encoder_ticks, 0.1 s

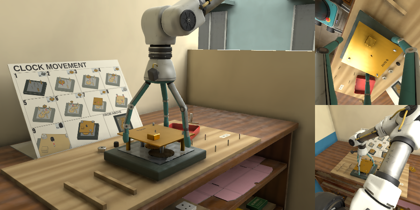R joints 132 17 -123 113 116 -60 80, 534 3 85, 0 0 -100, 100 -1 0, 170, tips 0 -92 200, 79 45 199, -80 46 200. Torso joints 257. Base. Camera 31 577 320, 65 -73 -20, -75 -67 0
3546,2237,645,3331,3365,1367,2956,170,0,-92,200,79,45,199,-80,46,200,257,0,0,2048

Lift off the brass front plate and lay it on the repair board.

3546,2238,645,3331,3366,1367,2956,162,0,-87,200,74,43,199,-76,44,200,257,0,0,2048
